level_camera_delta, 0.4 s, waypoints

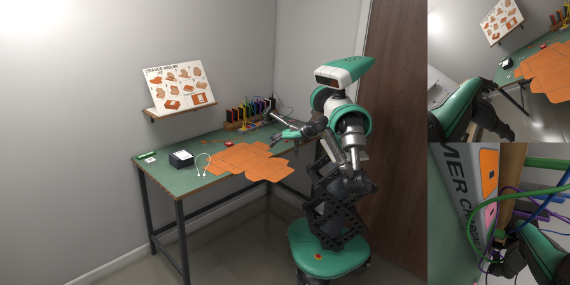R 436 864 2320, 68 53 50, -59 0 81, 19, tips 17 23 107, 17 71 108, 6 43 73, -10 40 65, -22 39 57. L 304 634 1275, -23 96 15, 82 27 -51, 96, tips 15 12 123, 21 -106 124, 4 -106 125, -13 -107 122, -28 -104 102. Base. Camera 1763, -2 42 91, 100 4 0

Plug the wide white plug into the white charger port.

R488439459502500495522t498484514i498518516m500500501r500500501l500500503 L500500500 B500500500
